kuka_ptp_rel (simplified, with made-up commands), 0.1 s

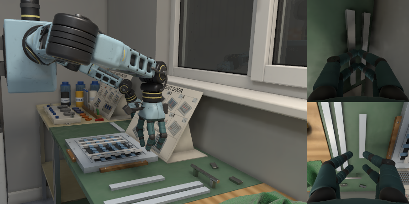R joints 38 95 -53 126 84 -76 -56, 347 -374 135, 0 0 -100, 1 100 0, 21, tips 19 -19 131, 19 19 131, -19 19 131, -19 -19 131. L joints 72 43 -99 67 -113 41 37, 642 307 26, 47 0 -88, 88 0 47, 0, tips 19 6 131, 19 -7 130, -19 -6 130, -19 7 130. Torso joints 688. Base. Camera -47 -1134 421, 46 87 -18, 89 -46 3

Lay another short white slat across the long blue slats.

R: PTP_REL {A1 0.01, A2 -0.15, A3 0.03, A4 -0.11, A5 -0.03, A6 -0.12, A7 0.00}
R: GRIP(21.6)
L: PTP_REL {A1 -0.09, A2 -0.16, A3 0.03, A4 -0.32, A5 0.15, A6 -0.08, A7 -0.20}
L: GRIP(0.4)
